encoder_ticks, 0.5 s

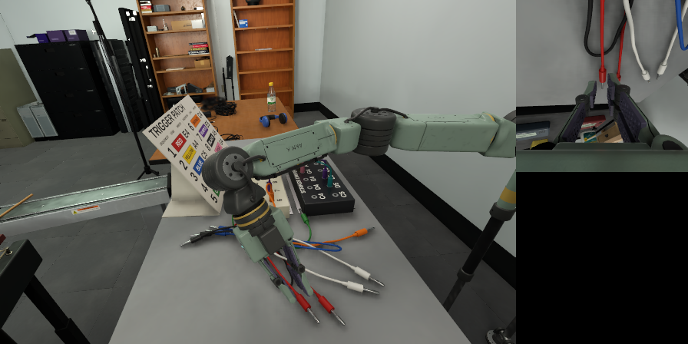R joints -2 93 -90 47 -58 102 105, 726 346 48, -48 19 -86, -71 -65 26, 18. Torso joints 600. Base. Camera 706 626 447, 22 -84 -49, -97 -22 -6
2020,3111,1029,2580,1390,3213,3239,18,600,0,0,2048

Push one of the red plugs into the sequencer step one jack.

2040,3090,1023,2614,1384,3190,3238,18,600,0,0,2048
